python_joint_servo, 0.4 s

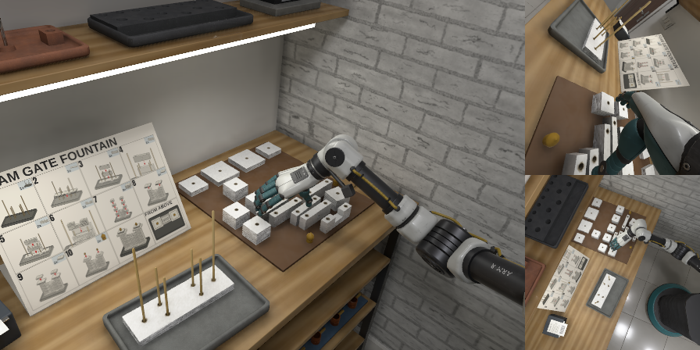R joints 45 52 74 66 -79 -54, 575 -552 883, 22 -20 -96, 78 62 5, 96, tips 15 -24 116, 21 117 118, 4 118 119, -13 118 115, -28 115 94. Torso joints 236. Base. Camera 401 302 1575, 22 -80 -56, -95 -31 6
arm.servo_j([0.786, 0.899, 1.298, 1.144, -1.383, -0.948])
arm.gripper.move(0.096)
arm.move_thumb(0.015, -0.024, 0.116)
arm.move_index(0.021, 0.117, 0.118)
arm.move_middle(0.004, 0.118, 0.119)
arm.move_ring(-0.013, 0.118, 0.115)
arm.move_little(-0.028, 0.115, 0.094)
torso.move(0.236)
base.move(0.000, 0.000, 0.000)

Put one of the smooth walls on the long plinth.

arm.servo_j([0.951, 0.983, 0.911, 1.343, -1.540, -1.697])
arm.move_ring(-0.013, 0.119, 0.115)
